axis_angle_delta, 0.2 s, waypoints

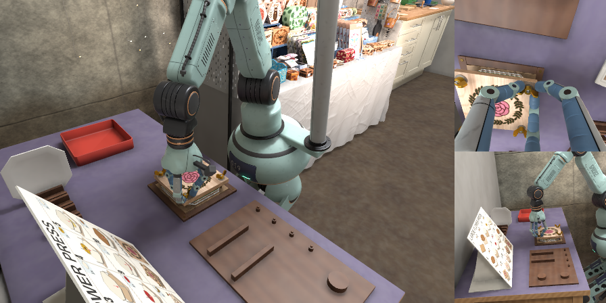R 388 158 64, 0 -1 -100, 93 -36 0, 19, tips 0 -19 147, 15 9 146, -7 13 144. Base. Camera 689 650 560, -56 -62 -54, -75 66 1

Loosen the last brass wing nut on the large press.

position: 0.2 0.2 0.1; rotation: 0.04 -0.03 1.00 11.0; gripper: 0.3; thumb: 0.0 0.1 0.0; index: 0.0 0.0 0.0; middle: 0.5 -0.4 -0.4
base: -0.1 0.0 0.0
